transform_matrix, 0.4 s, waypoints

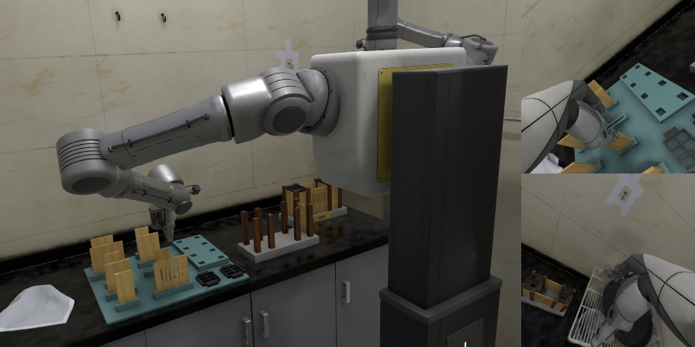R 634 -479 533, 0 0 -100, 99 -14 0, 104, tips 9 -10 133, 25 112 135, 7 113 135, -11 113 131. L 577 341 154, 0 -1 -100, -100 6 0, 5, tips 16 -36 134, 17 -66 135, 7 -47 80, -11 -43 71. Base. Camera -608 692 647, 84 -48 -25, -51 -86 -5
right matrix: 0.140 0.990 0.003 0.634 0.990 -0.140 0.001 -0.479 0.001 0.003 -1.000 0.533; gripper: 0.104; thumb: 0.009 -0.010 0.133; index: 0.025 0.112 0.135; middle: 0.007 0.113 0.135; ring: -0.011 0.113 0.131
left matrix: -0.060 -0.998 -0.002 0.577 -0.998 0.060 -0.006 0.341 0.006 0.002 -1.000 0.154; gripper: 0.005; thumb: 0.016 -0.036 0.134; index: 0.017 -0.066 0.135; middle: 0.007 -0.047 0.080; ring: -0.011 -0.043 0.071
base: 0.000 0.000 0.000

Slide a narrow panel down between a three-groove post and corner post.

right matrix: 0.140 0.990 0.003 0.634 0.990 -0.140 0.001 -0.480 0.001 0.003 -1.000 0.533
left matrix: -0.008 -1.000 -0.001 0.576 -1.000 0.008 0.002 0.368 -0.002 0.002 -1.000 0.150; thumb: 0.017 -0.036 0.134; index: 0.016 -0.066 0.135; middle: 0.006 -0.047 0.080; ring: -0.011 -0.044 0.071
